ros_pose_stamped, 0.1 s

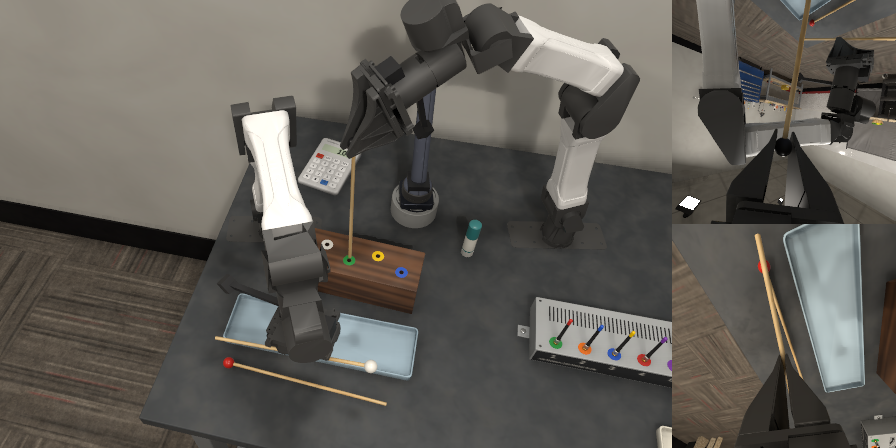R 391 -248 121, 8 5 -100, -94 32 -6, 5. L 194 -145 380, 42 -81 -40, 89 45 2, 18. Camera 802 -154 979, -61 -1 -79, -2 100 0
right_pose: {position: {x: 0.3911, y: -0.2478, z: 0.1207}, orientation: {x: -0.582, y: 0.812, z: -0.002, w: 0.045}}
right_gripper: {position: 0.0048}
left_pose: {position: {x: 0.1940, y: -0.1450, z: 0.3800}, orientation: {x: 0.445, y: 0.710, z: -0.279, w: 0.470}}
left_gripper: {position: 0.0175}

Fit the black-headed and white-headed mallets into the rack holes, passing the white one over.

right_pose: {position: {x: 0.3541, y: -0.2465, z: 0.1439}, orientation: {x: -0.568, y: 0.815, z: 0.035, w: 0.105}}
right_gripper: {position: 0.0000}
left_pose: {position: {x: 0.1943, y: -0.1339, z: 0.3953}, orientation: {x: 0.444, y: 0.708, z: -0.282, w: 0.471}}
left_gripper: {position: 0.0075}
